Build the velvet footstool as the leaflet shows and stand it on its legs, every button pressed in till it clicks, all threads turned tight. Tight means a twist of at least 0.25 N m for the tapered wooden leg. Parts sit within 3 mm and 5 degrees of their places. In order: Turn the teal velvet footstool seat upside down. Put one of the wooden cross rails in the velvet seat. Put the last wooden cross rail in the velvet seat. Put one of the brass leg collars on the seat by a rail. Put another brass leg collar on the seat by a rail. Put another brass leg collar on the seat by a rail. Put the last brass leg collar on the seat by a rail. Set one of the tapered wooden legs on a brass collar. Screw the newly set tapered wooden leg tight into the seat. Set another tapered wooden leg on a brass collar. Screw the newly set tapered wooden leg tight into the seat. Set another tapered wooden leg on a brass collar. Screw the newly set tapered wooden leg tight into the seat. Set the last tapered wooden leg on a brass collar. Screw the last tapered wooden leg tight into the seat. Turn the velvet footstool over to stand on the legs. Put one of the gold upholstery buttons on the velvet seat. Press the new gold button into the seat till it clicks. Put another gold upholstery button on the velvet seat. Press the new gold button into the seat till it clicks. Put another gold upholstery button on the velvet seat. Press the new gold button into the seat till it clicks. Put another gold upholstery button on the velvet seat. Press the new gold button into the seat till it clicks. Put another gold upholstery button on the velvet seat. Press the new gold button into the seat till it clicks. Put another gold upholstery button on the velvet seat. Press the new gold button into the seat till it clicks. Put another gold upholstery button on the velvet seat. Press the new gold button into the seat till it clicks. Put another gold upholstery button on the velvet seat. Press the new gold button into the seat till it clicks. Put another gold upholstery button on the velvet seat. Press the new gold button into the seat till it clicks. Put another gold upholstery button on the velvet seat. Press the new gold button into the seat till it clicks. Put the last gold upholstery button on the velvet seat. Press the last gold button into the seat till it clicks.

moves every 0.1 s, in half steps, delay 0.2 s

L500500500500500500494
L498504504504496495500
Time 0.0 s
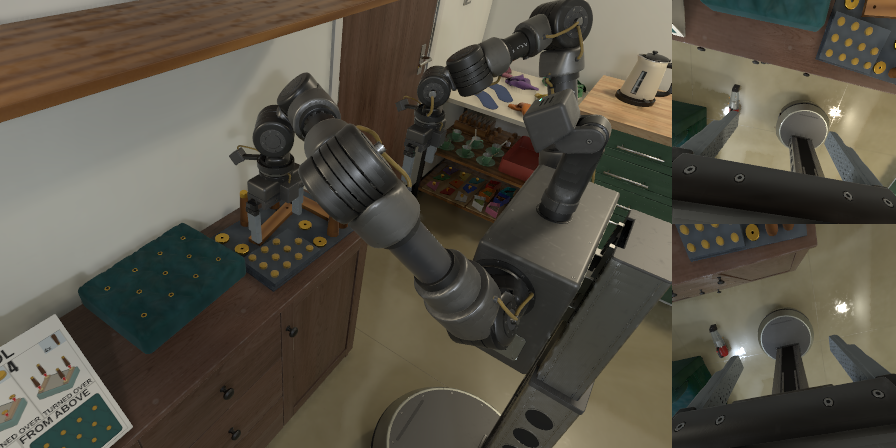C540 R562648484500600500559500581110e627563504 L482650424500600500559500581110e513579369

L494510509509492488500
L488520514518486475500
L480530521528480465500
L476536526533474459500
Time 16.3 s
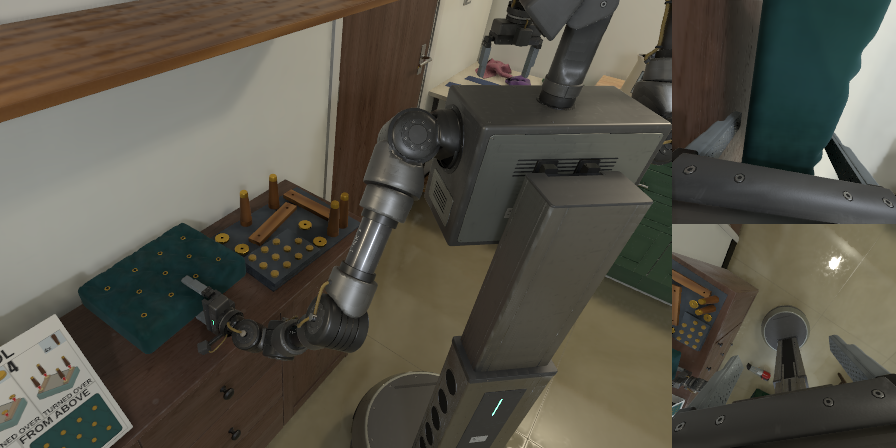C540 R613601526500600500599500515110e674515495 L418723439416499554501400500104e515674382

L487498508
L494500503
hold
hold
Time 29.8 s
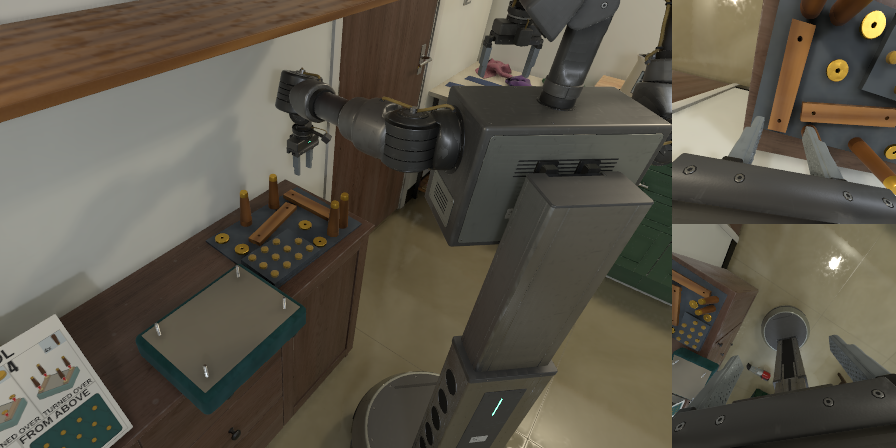C540 R614601526500600500599500515110e674515495 L485709566501600499442500418050e485614510

L504604499
L504576499
L504544499
hold
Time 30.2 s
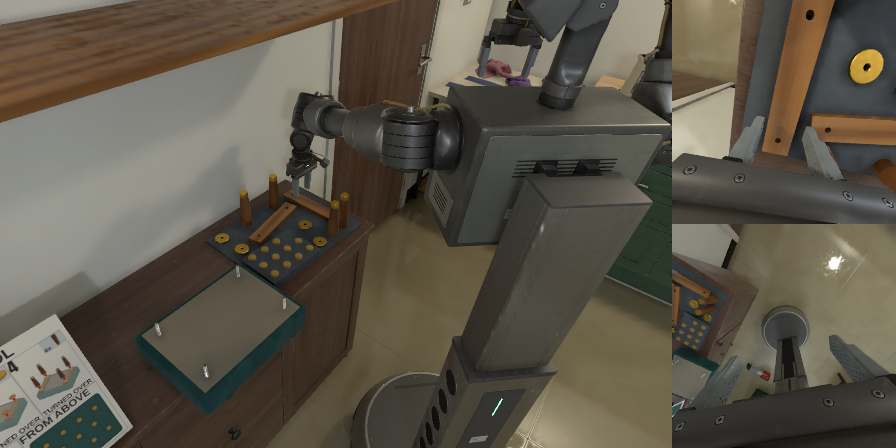C540 R613601526500600500599500515110e674515495 L484730566500600500442500419050e495629513

L500504500
hold
hold
hold
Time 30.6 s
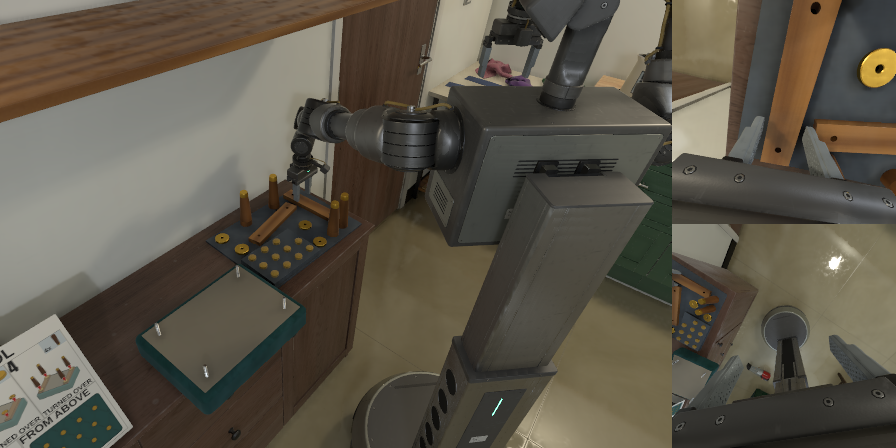C540 R614601526500600500599500515110e674515495 L485734566500600500442500419050e499634514

hold
L502502500
hold
hold
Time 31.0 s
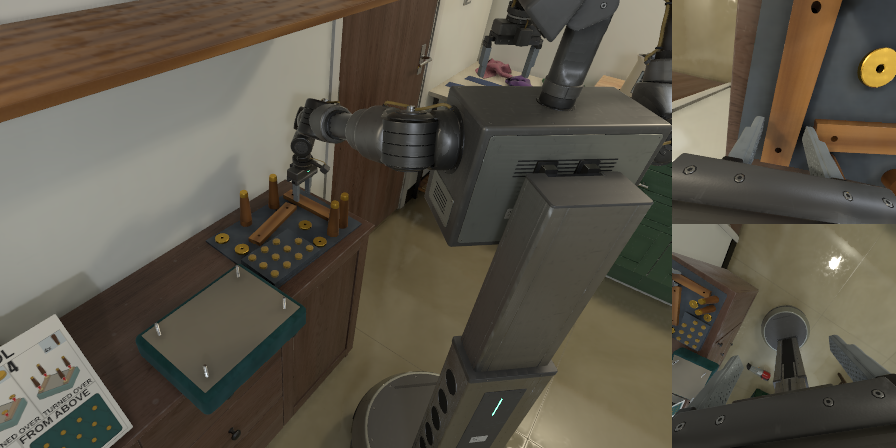C540 R614601526500600500599500515110e674515495 L485734566500600500442500419050e499634514

hold
L496504501
L494508501
L496516501e519518505
L498522498e525524506
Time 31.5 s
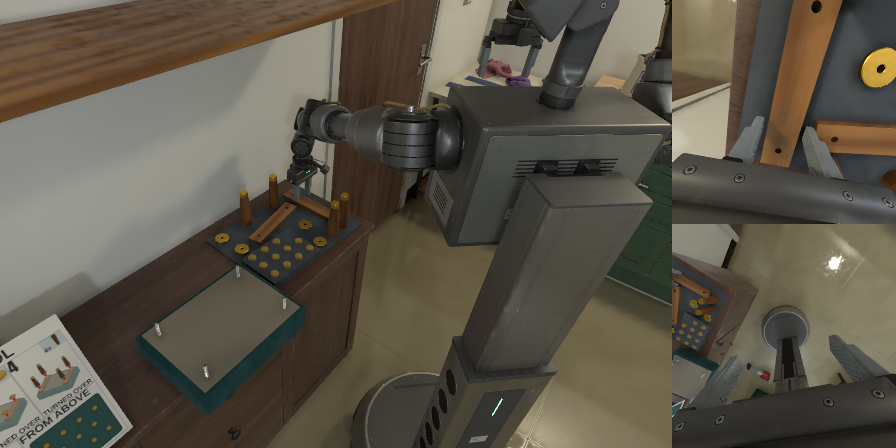C540 R614601526500600500599500515110e674515495 L484735566500600500442500419050e500634514

L500524498e533528507
L500520500e539528506
L502514500e527520504
Le510506502
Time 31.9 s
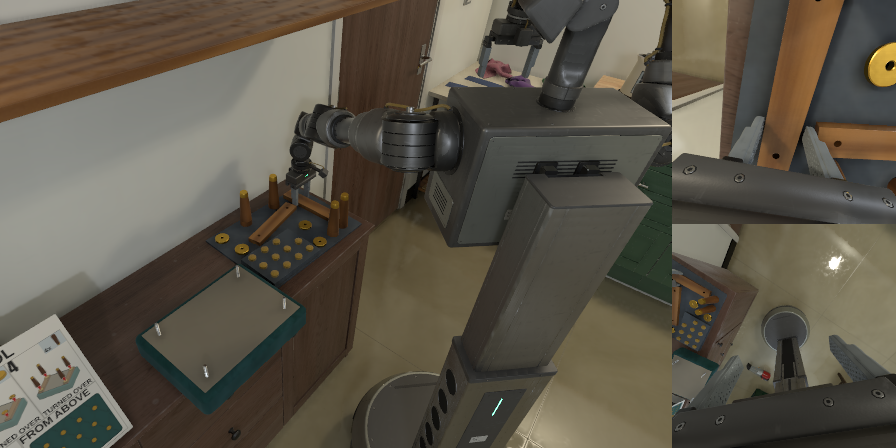C540 R614601526500600500599500515110e674516495 L484739566500600500442500419050e505639515

Le500500500
L500500500e500500500
hold
L500500500500500500460
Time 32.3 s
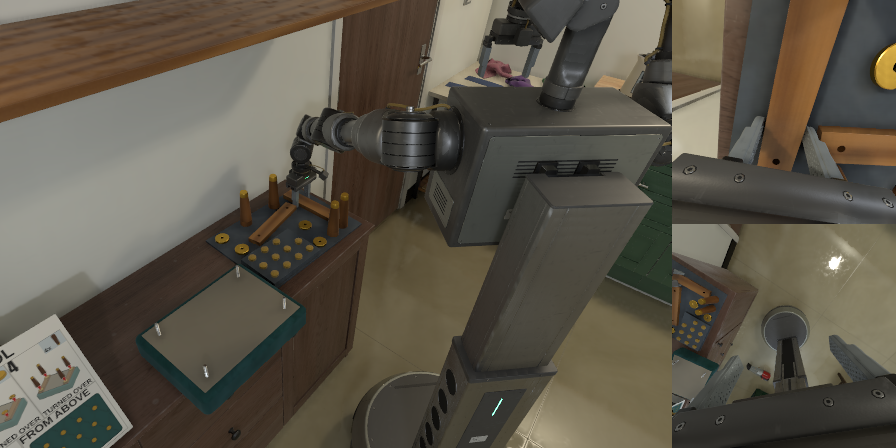C540 R614601526500600500599500515110e674515495 L484740566500600500442500419050e509641516

L500500500500500500460
L500500500500500500460
L500500500500500500490
L500500500500500500490
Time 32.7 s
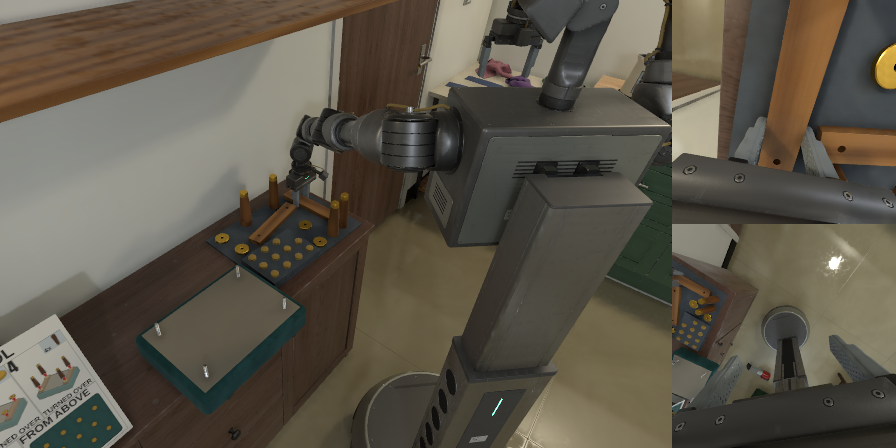C540 R614601526500600500599500515110e674516495 L484741566500600500442500419044e509641516

L500500500500500500490
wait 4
L500488498e475484498
L500476500e459468494
L500466502e450458493
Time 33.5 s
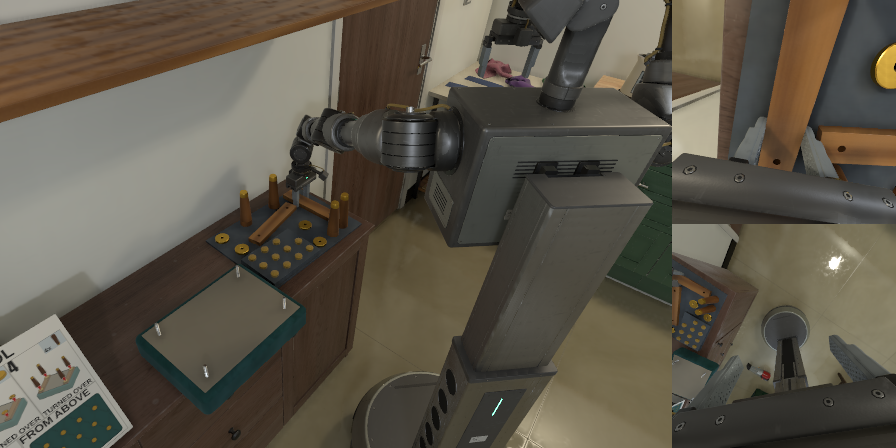C540 R614601526500600500599500515110e674516495 L484741566500600500442500419043e509641516

L502468500e461464494
L500478498500500498500e475480496
Le492492499
hold
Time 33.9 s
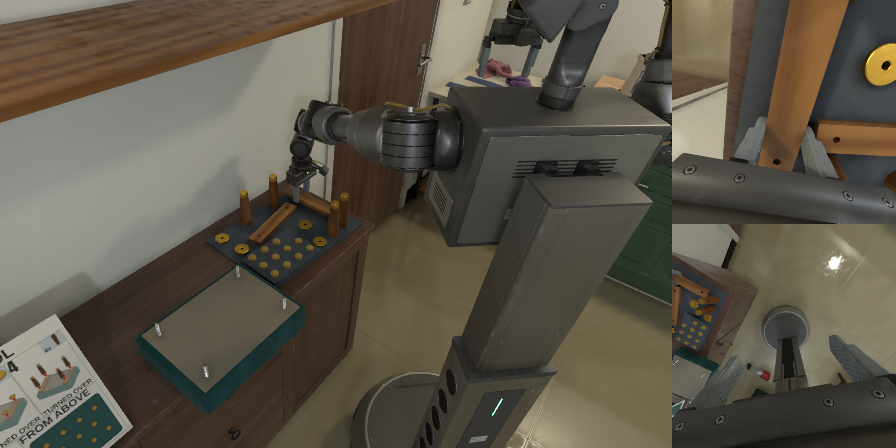C540 R613601526500600500599500515110e674515495 L484735566499600500442500419043e500634515

hold
hold
hold
Le492488501
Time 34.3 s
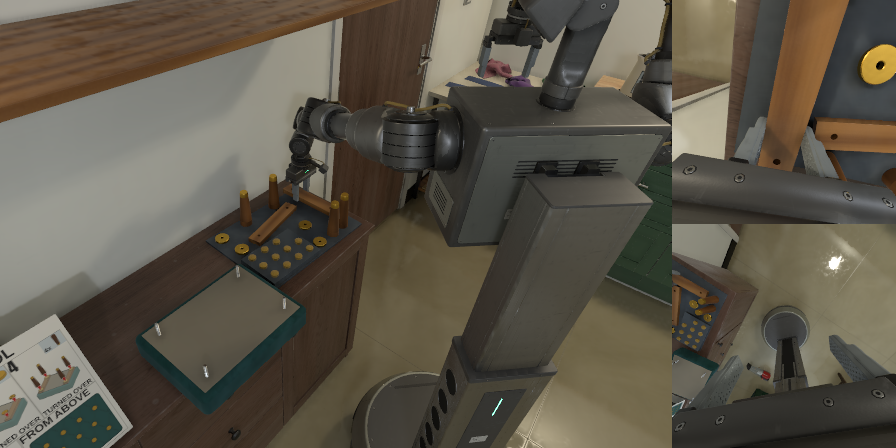C540 R614601526500600500599500515110e674515495 L484734566500600500442500419043e499633514

Le488480504
Le491476505
Le493476505
Le495476507
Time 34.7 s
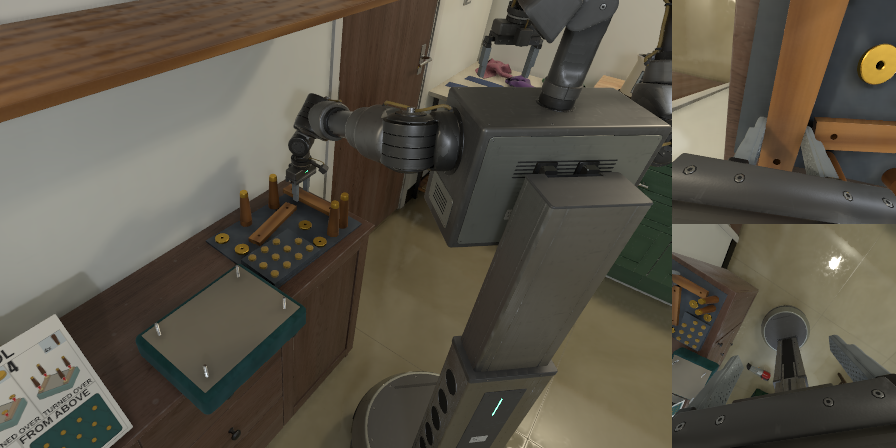C540 R614601526500600500599500515110e674516495 L484734566500600500442500419043e498632515

Le497476507
Le501476510
hold
hold
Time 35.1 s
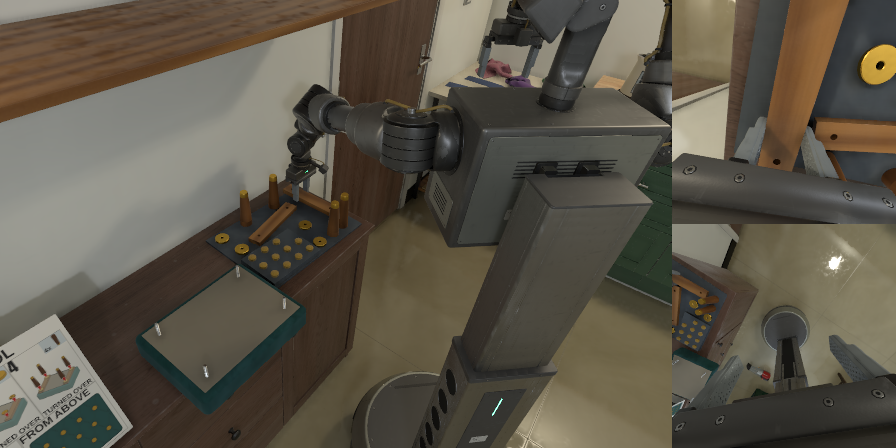C540 R614601526500600500599500515110e674516495 L484734566500600500442500419043e497627516

hold
L500480498
L499458494
L496426488e453436485
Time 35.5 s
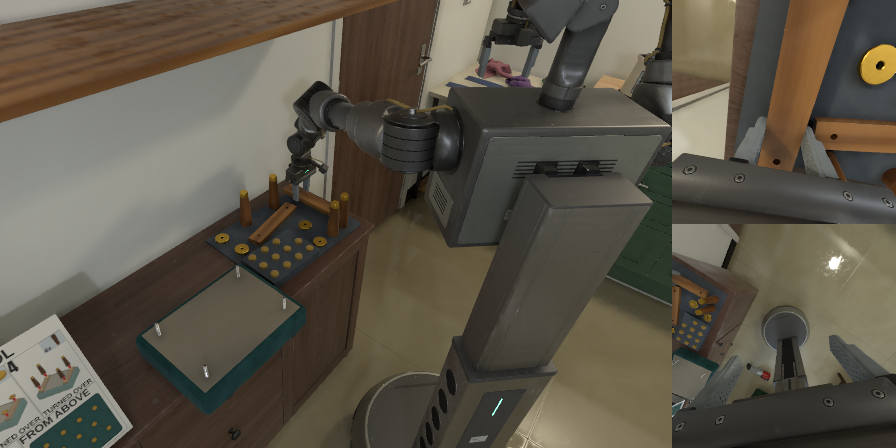C540 R614601526500600500599500515110e674516495 L484734566500600500442500419043e497625516

L495406481e439434471
L492390477e433432458
L489392469e435440455
L483410456e435448447
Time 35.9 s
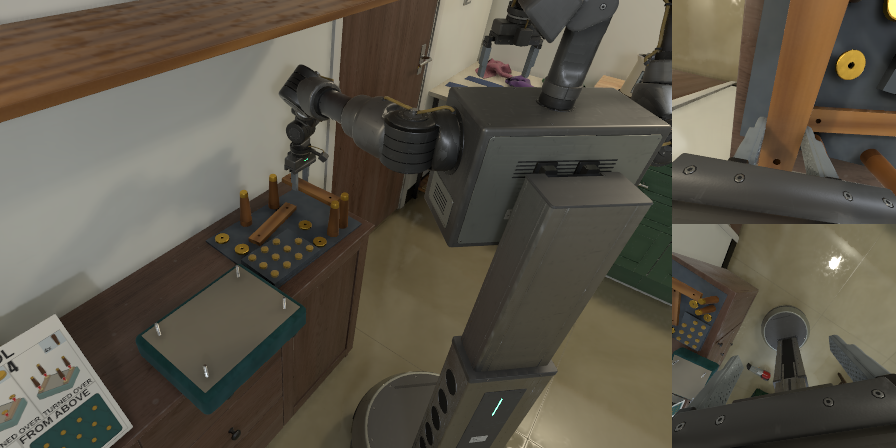C540 R614601526500600500599500515110e674516495 L483719563500600501442501419043e489614513

L477438439
L469466418
L463486402
L460498393498500500500
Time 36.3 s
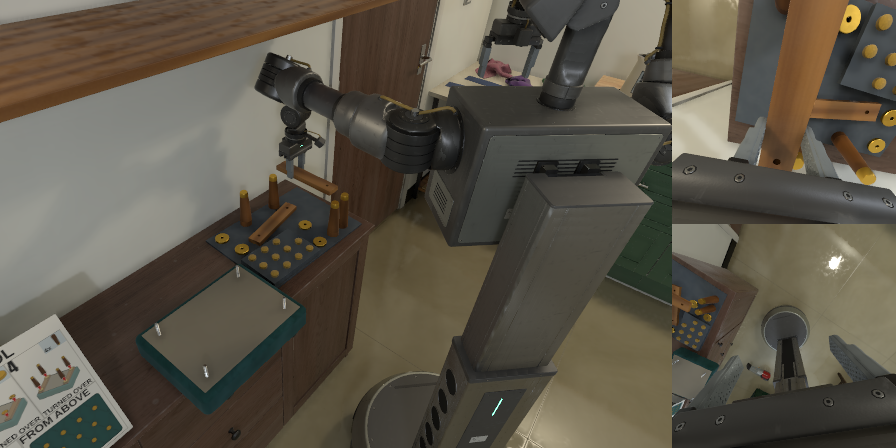C540 R614601526500600500599500515110e674515495 L479703553500600501442501419043e475603502

L460502393
L462502395
L462504395e450514396
L460502395e458512393
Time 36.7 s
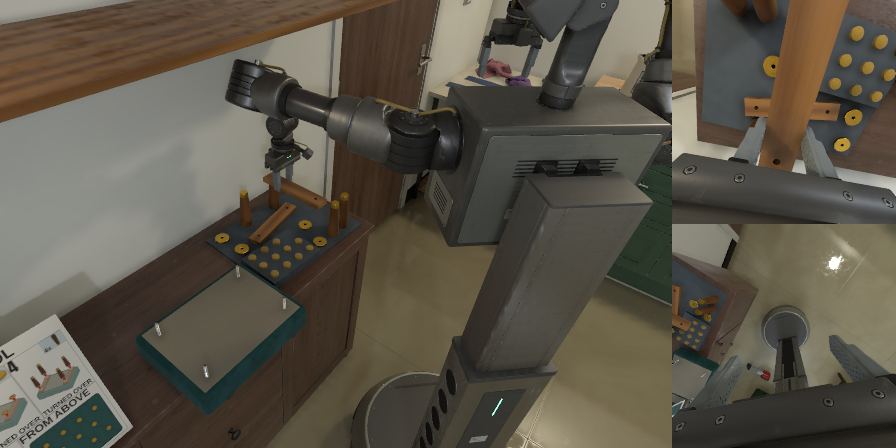C540 R613601526500600500599500515110e674515495 L471702532500600500442500419043e462600484

L460504393
L460502393
L459504391
L462504395
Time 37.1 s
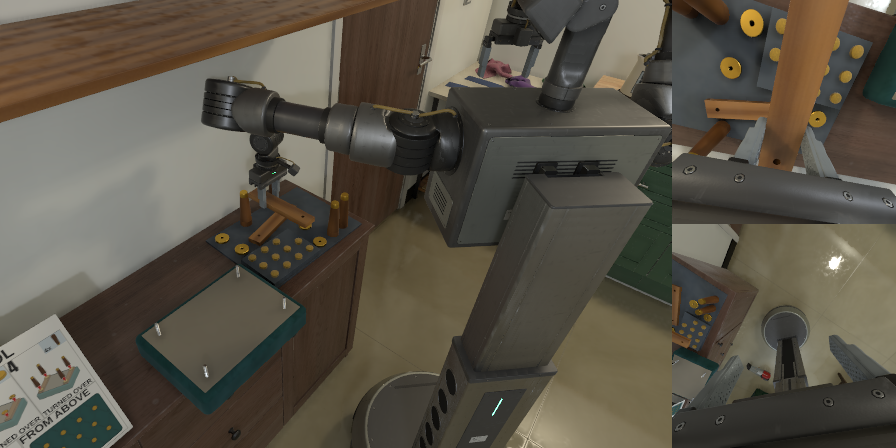C540 R614601526500600500599500515110e674516495 L463703511500600500441500419043e453602462

L462504395
L460502395
L460502393
L460504393
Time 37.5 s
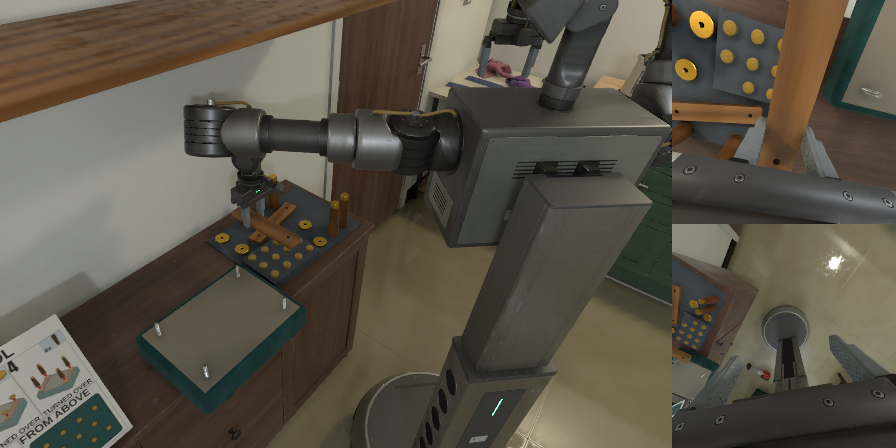C540 R613601526500600500599500515110e674516495 L454704489500600500441500419043e449605439

L462504395500502500500
L462504395
L462504395
L460504395
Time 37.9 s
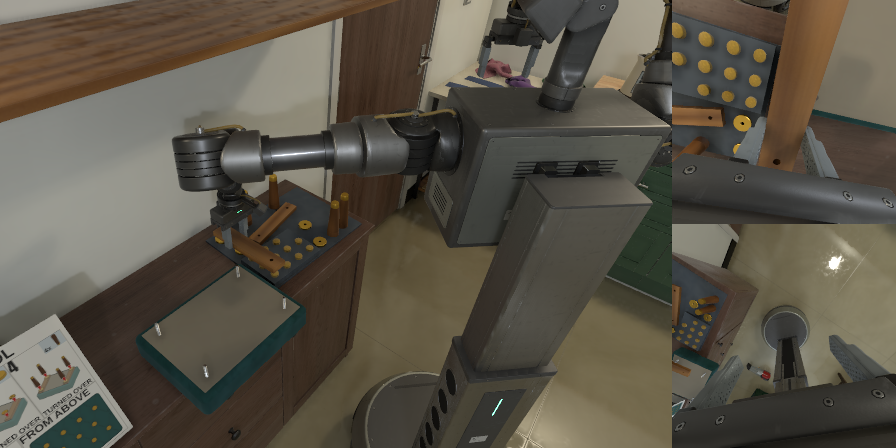C540 R613601526500600500599500515110e674516495 L446705467500600500441500419043e452607416

L460502395e531502423
L460502393e533500426
L462504393e536498430
L462504393e530494443
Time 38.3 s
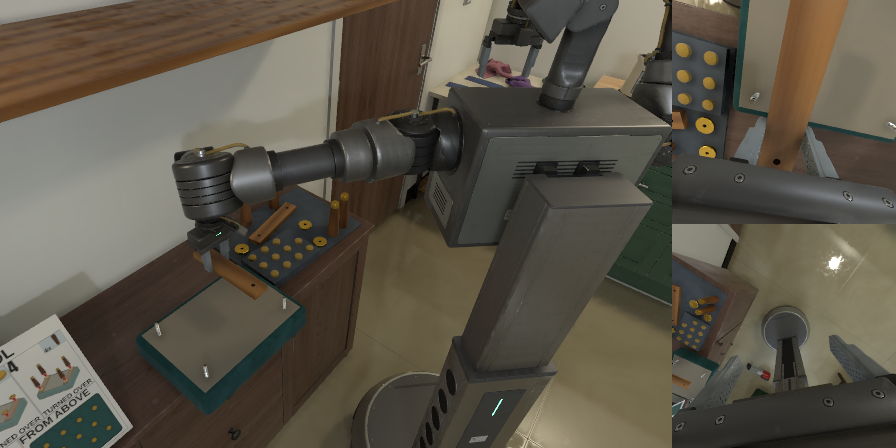C540 R614601526500600500599500515110e674516495 L438706446500600500441500420043e458608398

L460504395e529494451
L460502395e528492457
L462504396e521492466
L465510400e518496475
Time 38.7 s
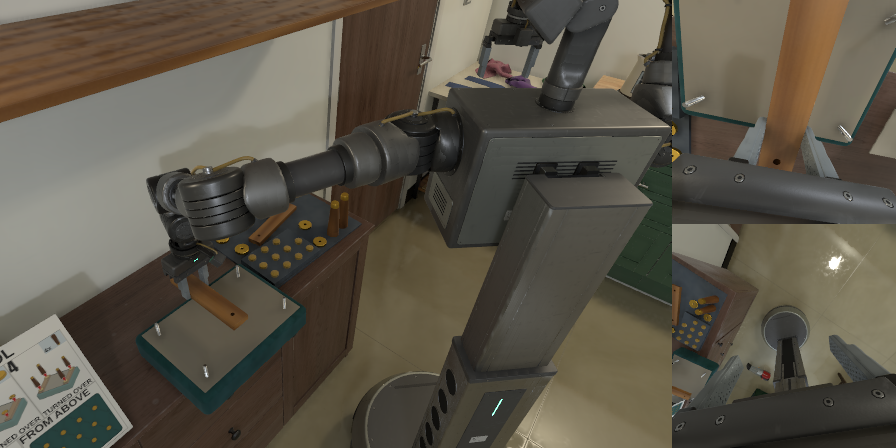C540 R614601526500600500599500515110e674516494 L430707424500600500441500420043e464607386

L466514410
L477520439
L487522466
L494514489
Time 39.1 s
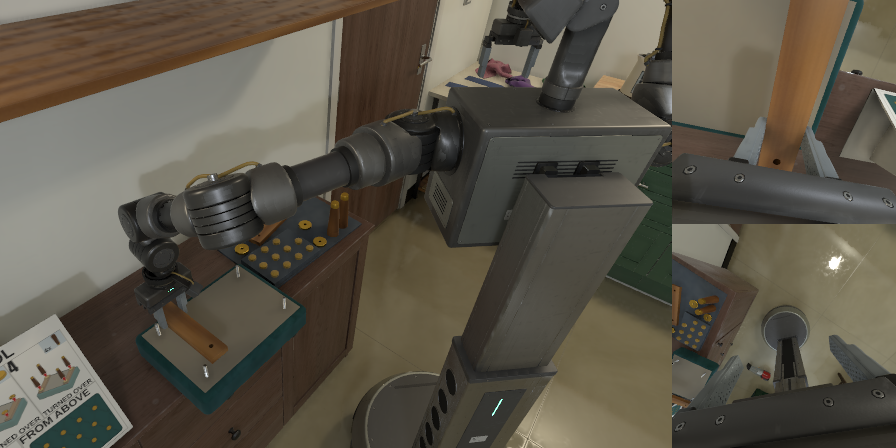C540 R614601526500600500599500515110e674516495 L423709404500600500441500419043e468606380

L499504496
hold
hold
hold
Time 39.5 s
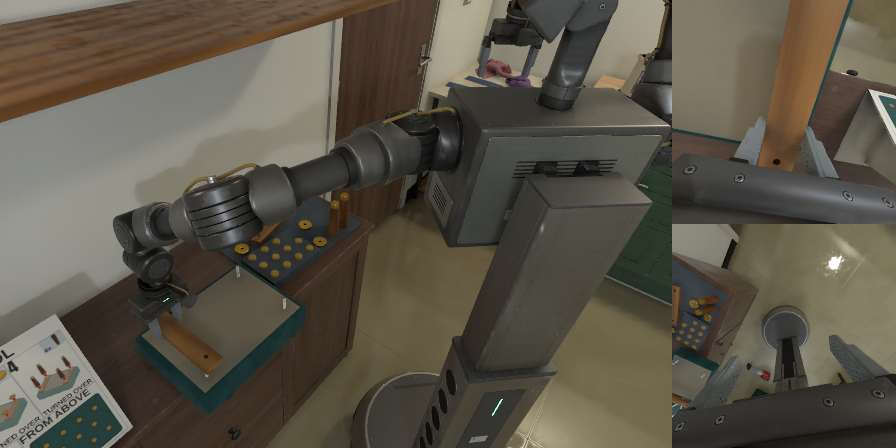C540 R613601526500600500599500515110e674516495 L421712402500600500441500419043e468607380

hold
hold
L498500498
L495500495
L493502493
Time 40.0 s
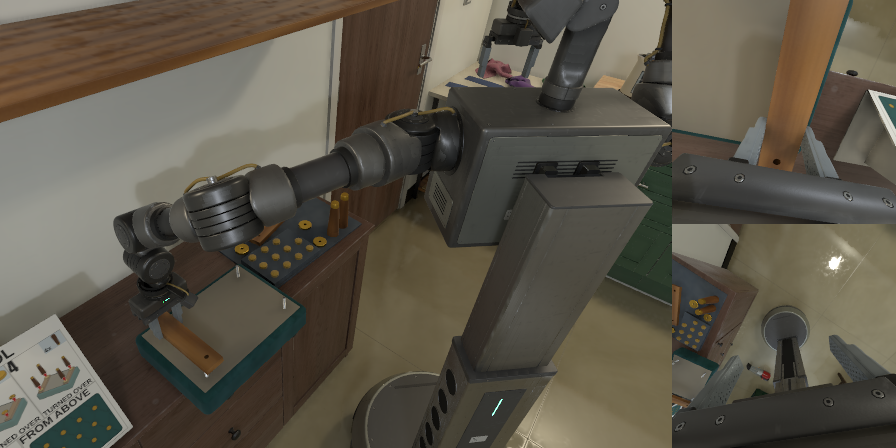C540 R613601526500600500599500515110e674516495 L422712402500600500441500419043e468607380

L495504493
L497508496
L500508500
L500508502
